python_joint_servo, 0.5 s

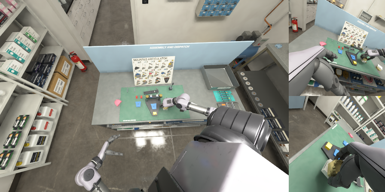R joints -39 36 108 54 -35 -51, 238 -386 89, 6 -11 -99, 71 70 -3, 52, tips 16 13 125, 23 78 125, 5 82 126, -12 43 56, -28 40 51. L joints -14 6 120 60 -90 8, 297 93 244, -50 -67 -55, -86 47 21, 96, tips 15 12 123, 26 -105 124, 5 -106 125, -16 -106 122, -40 -102 103. Torso joints 752. Base. Head -48 66. Camera 200 -44 962, 27 -30 -91, -74 -67 0
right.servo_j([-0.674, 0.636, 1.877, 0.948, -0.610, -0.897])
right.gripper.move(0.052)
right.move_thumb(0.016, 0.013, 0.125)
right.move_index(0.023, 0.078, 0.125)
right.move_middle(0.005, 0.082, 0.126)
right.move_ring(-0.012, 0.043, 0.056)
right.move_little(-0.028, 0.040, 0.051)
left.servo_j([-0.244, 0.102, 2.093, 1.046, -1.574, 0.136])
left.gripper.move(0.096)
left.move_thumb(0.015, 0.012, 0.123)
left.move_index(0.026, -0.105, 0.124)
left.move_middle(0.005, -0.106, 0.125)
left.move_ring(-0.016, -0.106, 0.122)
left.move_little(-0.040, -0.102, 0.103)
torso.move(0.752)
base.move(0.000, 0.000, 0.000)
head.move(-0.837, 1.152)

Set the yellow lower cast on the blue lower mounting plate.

right.servo_j([-0.409, 0.433, 1.816, 0.840, -0.857, -0.952])
right.gripper.move(0.037)
right.move_thumb(0.017, 0.036, 0.121)
right.move_index(0.022, 0.070, 0.124)
right.move_middle(0.005, 0.068, 0.123)
right.move_little(-0.027, 0.039, 0.051)
left.servo_j([-0.244, 0.101, 2.093, 1.045, -1.573, 0.136])
